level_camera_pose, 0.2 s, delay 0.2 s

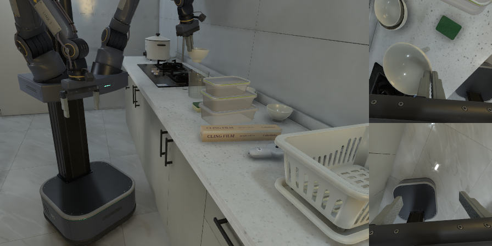R -366 355 900, 0 100 0, -64 0 -77, 110. L 36 152 1259, 19 96 20, -66 28 -70, 3. Base. Camera 1264, 2 39 92, 100 -6 0
R408589475500600500436500423110 L509538565519596520434528430003 B500500500

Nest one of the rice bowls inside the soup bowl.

L533538572524596515420529448000
